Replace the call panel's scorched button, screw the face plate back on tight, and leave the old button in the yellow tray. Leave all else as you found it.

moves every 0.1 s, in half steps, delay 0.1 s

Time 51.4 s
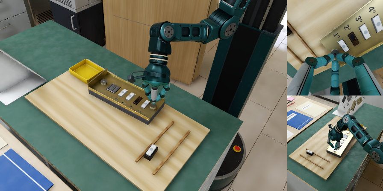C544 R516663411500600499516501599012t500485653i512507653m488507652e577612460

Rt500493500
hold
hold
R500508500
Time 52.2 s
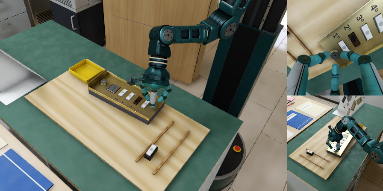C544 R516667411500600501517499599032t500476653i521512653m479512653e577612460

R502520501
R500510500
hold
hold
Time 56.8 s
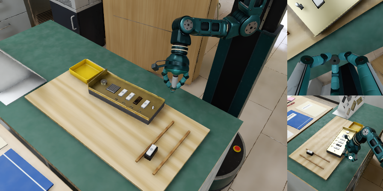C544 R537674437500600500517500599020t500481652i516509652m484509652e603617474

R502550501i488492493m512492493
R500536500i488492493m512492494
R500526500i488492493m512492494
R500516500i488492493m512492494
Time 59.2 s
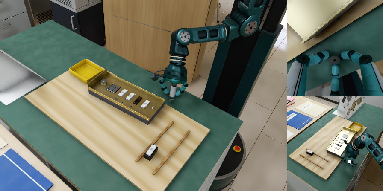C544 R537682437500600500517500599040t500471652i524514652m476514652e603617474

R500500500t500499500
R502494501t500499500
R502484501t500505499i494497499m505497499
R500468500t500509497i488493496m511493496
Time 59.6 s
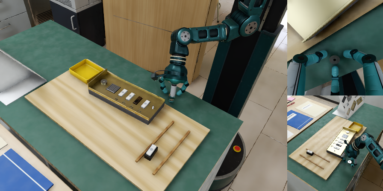C544 R537681437500600500517500599044t500470652i527516652m474515652e603617474

R496450499499502502500t500499500i500500501m499500500
R487432501496504507500t500498501i501501501m498501501
R474420502495504511500t500497502i504502502m495503503
R461412505493506517500
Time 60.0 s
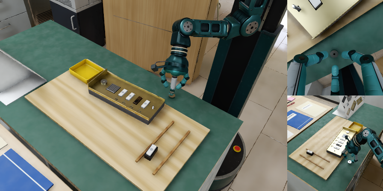C544 R535668437495600498519503598040t500471652i524514652m476514652e604617474

R450408507490510522500
R444406508488512525500
R441406506487512527500
R441406506485512529500
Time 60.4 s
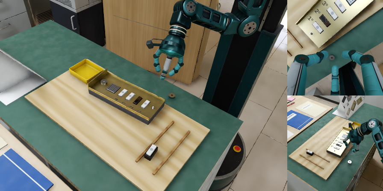C544 R523649439478597491524515596040t500471653i524514652m475514653e601617473

R440404508487512530500
R440404508487512530500
R441408506487512527500
R438418506488512521500
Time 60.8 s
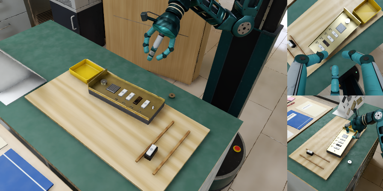C544 R510629440458589484528529591040t500471653i524514652m475514653e596617473

R435430507493514514500
R433450506496514502500
R430470504499514490500
R426490506504514476500
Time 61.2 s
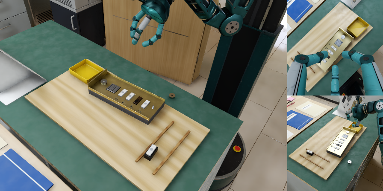C544 R496618441454587485536533587040t500471653i524514652m475514653e581615471

R425504505507512468500
R426508506508514467500
R426508506508514467500
R426508506508514467500
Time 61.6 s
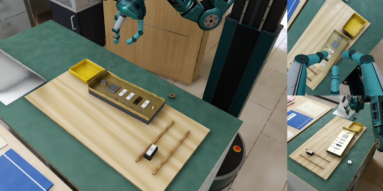C544 R482619443474596494550519584040t500471653i524514652m475514653e559606468

R429508505508512467500
R437506504506512470500
R449506504504510476500
R463504504503508485500
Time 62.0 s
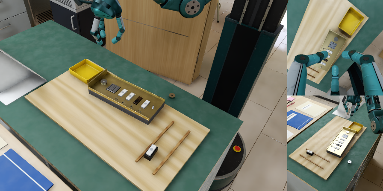C544 R469621444496600499559503580040t500471653i524514652m475514653e541592466

R479502503503504492500
R492500502
R500500500500500500500
hold
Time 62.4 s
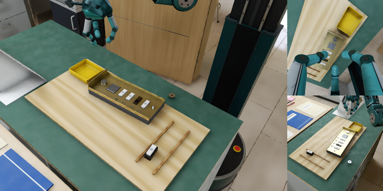C544 R466621444500600500561500579040t500471653i524514652m475514653e538589465

hold
R500502500
R500508500e500508500
R500520500e500520500
R500534500e500534500
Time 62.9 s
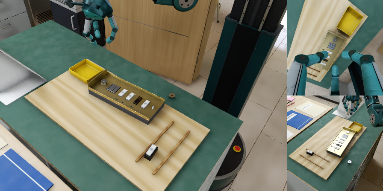C544 R466623444500600500561500579040t500471653i524514652m475514653e538591466

R500544500e500542500
R500552500e503548499
R500556500e503548499
R500550500e503546499
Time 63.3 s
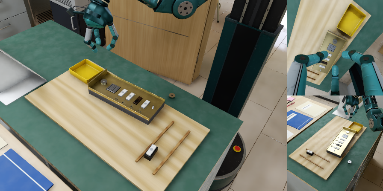C544 R466632444500600500561500579040t500471653i524514652m475514653e538600466

R500542500e500544500
R500542500e500544500
R500542500e500544500
R500542500e500544500
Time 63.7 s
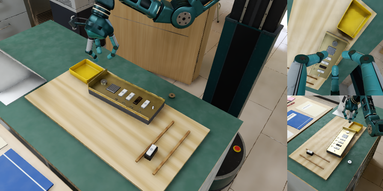C544 R466642444500600500561500579040t500471653i524514652m475514653e538609466

R500542500e500544500
R500542500e500544500
R501544498e500544500
R501542498e500544500
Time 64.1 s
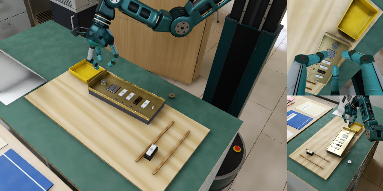C544 R466651444500600500561500579040t500471653i524514652m475514653e538618466

R500544500e500544500
R500544500e500544500
R500542500e500544500
R500536500e498542499
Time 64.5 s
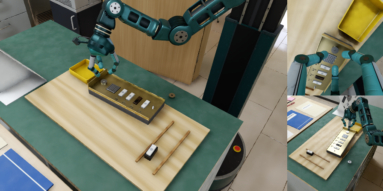C544 R466660444500600500561500579040t500471653i524514652m475514653e538627466

R500524500e496532499
hold
hold
hold
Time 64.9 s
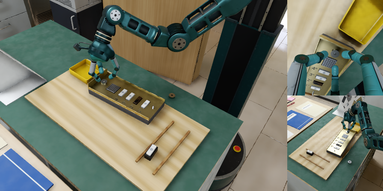C544 R466664444500600500561500579040t500471653i524514652m475514653e538631466

hold
hold
Rt500503500i498499500m503498499
Rt500509500i493496500m508495499
Rt500512500i490494500m511494500
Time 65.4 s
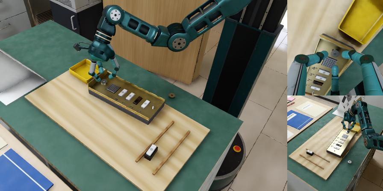C544 R466664444500600500561500579037t500473653i523513652m476514653e538631466

Rt500512500i490494500m510494500
Rt500503500i495497500m505497500
R500502500t500505498i494497497m505497497
Rt500503500i498499500m502499500
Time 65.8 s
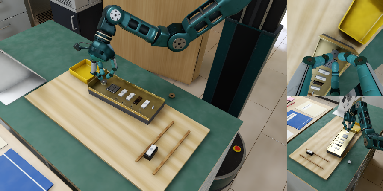C544 R466664444500600500561500579015t500484653i514508652m486508652e538631466

Rt500501500i499499500m501499500
Rt500503499i495497498m506497498
Rt500502500i499500500m501499500
Rt500501499i499499499m501499499
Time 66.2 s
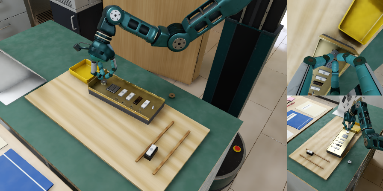C544 R466664444500600500561500579006t500488652i510506651m490506651e538631466

Rt500505498i495497497m505497497
Rt500499501i501501501m499501501
Rt500502499i497499499m503498499
Rt500505497i493496496m507496496
Rt500499501i501501502m499501502
Rt500499501i501500501m500500501
Rt500504498i495497497m505497497
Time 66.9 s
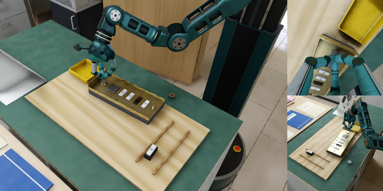C544 R466664444500600500561500579001t500491651i508504651m493504651e538631466

Rt500499501i501501501m498501501
hold
R500502500
hold
hold
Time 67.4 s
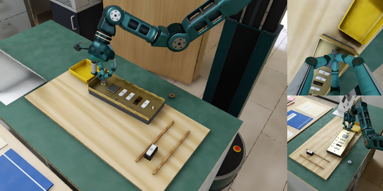C544 R466664444500600500561500579005t500489652i509505652m490506652e538631466

hold
R501522498500544500500
R501542498500574500500
R501544498500518500500
R500528500502434501500
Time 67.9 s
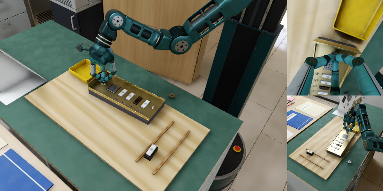C544 R466669444500600500582500558004t500490652i509505652m491505652e541634464

R501528503501384498500t500498501
R501528503502372497500i502501501
R499528502502370497500t500497502i502501502m498501502
R499524502499386497500
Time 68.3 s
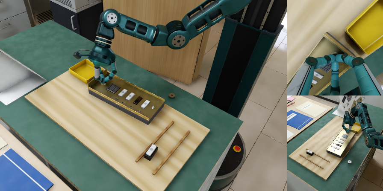C544 R466669444498600500518500598002t500491651i508505651m491505651e532624467

R501508503499464497500t500496502i503502502
R501490503499550497500t500495502m497502502
R502480501501602498500t500495502i504502502m497502502
R503474499500620500500t500498501i502501501
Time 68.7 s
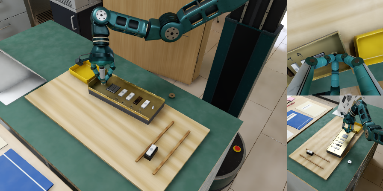C544 R466668444500600500510500599007t500487653i510506653m490506653e533626467

R506496499500626500500t500501500i499500500m501500500
R504526498499624502500t500502499i499499499
R499540497499556502500t500502499
R497532498500460500500
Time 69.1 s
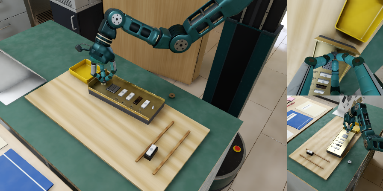C544 R467669444500600500581500559006t500488652i510506652m491505653e542635464

R501528503501394498500
R499528502501372498500
R499526502501368498500i502501502m497502502
R499526502502372497500m496502502
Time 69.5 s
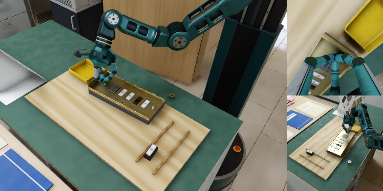C544 R466669444498600500525500597003t500488652i508505651m493504651e533626467

R499512502499436497500i503502503m495503503
R501494503498526496500t500501499i501501501m498501501
R501480503499592497500t500505498i496498498m504498498
R502474501500616500500t500510495i490494493m511494493
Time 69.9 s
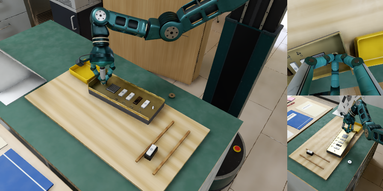C544 R466668444500600500504500600004t500489652i508505652m491505652e533625467

R506486499500624500500t500499501i502501501m499501501
R507518497500626500500
R501538496499582502500
R499538497500488500500
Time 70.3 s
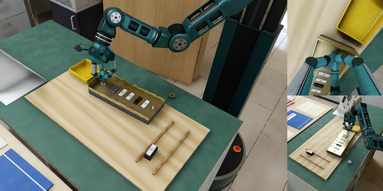C544 R467668444500600500578500562004t500490652i509505652m491505652e541635464

R502528501501410498500
R503528502502376497500i502501501
R501528503502370497500t500497502i502501502m498501502
R501528503501370496500i503502502m497502502
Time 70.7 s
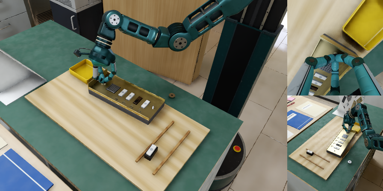C544 R466669444498600500532500595002t500490651i508505651m492505651e534627467

R503518502501412496500
R502502504501498496500t500496503m496502503
R502486504501574496500i504503503
R503478502498612499500t500496502
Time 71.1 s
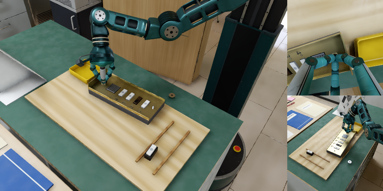C544 R466668444499600501499499600006t500489653i510506653m490506653e532624467

R506480499498622499500t500499500i500500499m499500500
R507508497500626500500t500501499m501499499
R502532497500604500500t500502499i498499499
R499540497500516500500
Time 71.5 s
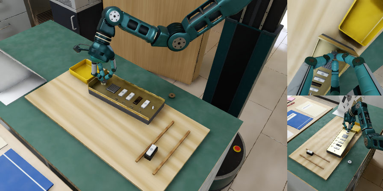C544 R467667444500600500575500566008t500487653i510506652m489506653e541634464

R498528499500428500500
R502528501501382498500
R502528501502372497500
R501528503502370497500i502501501
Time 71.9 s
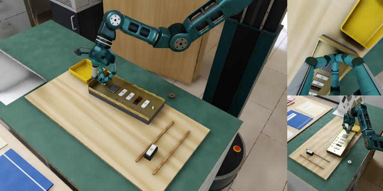C544 R466669444498600500538501592003t500490652i508505652m491505651e535628467

R503524502501390496500
R503508502499470494500t500497502i503502502m498501502
R502490504501554496500i504502502
R503480502499604497500t500496502m497502502
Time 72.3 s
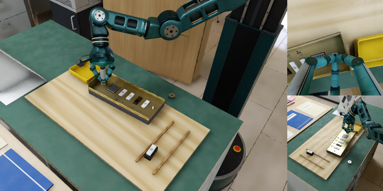C544 R466669444500600500494500600003t500490652i509505652m491505652e531623467

R506476499499620502500t500498501i501501501m499501501
R507498497499626502500t500501500i499500500m500500499
R504526498500620500500i499499499
R499540497500546500500
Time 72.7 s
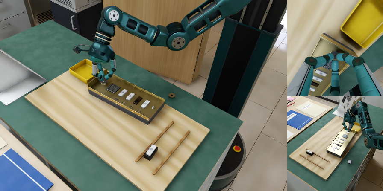C544 R466667444500600500570500571007t500488653i511506653m490506653e541634464

R498534499500452500500
R502528501501390498500m500500501
R503528502502372497500t500497501
R503528502503370495500t500496502
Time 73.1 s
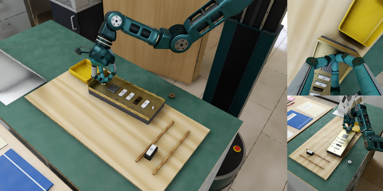C544 R466669444498600500544501590002t500491651i509505651m491505651e536629467

R503526502502374494500i502501502m498501502
R503512502499444494500t500495502
R502494504498534496500m497502502
R502480504499594497500t500495502i503502502m496502502
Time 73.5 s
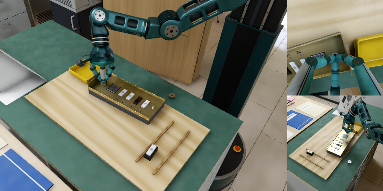C544 R466669444499600500490500599003t500490652i508505652m492505652e531623467

R504472501499616497500
R505476496498598499500t500501500i500500499m499500500
R505488496499552502500t500502499m501499499
Rt500502499
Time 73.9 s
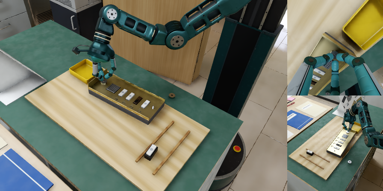C544 R466664444500600500556500583009t500487653i510506653m489506653e537631466

hold
R498502499500500500500t500501500
R500500500
hold
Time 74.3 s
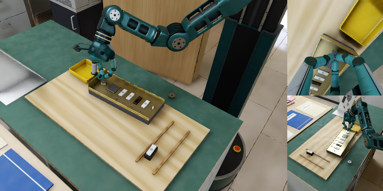C544 R466664444499600500558500582006t500488652i510506652m490506652e538631466

R502512501501526498500
R502532501499574497500
R503542499499558497500
R501534498500476500500
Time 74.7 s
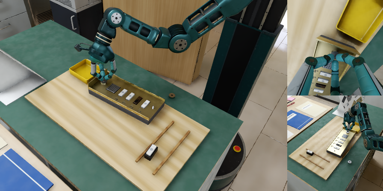C544 R466668444501600500579500561006t500489652i510506652m490506652e541634464

R502526501503404499500
R502526501501376498500t500498501i500500501m499500501
R502526501501372498500
R502526501501370496500t500497502
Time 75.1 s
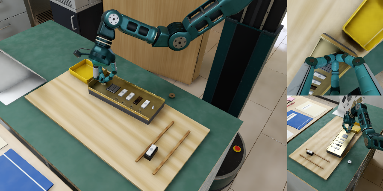C544 R466669444499600500529500596003t500491651i509505651m491505651e534626467

R502514501i502501502m498501502
R502496501499512497500t500496503
R503482502499586497500i503502503m497502503
R504474501500616500500t500496502i502501502
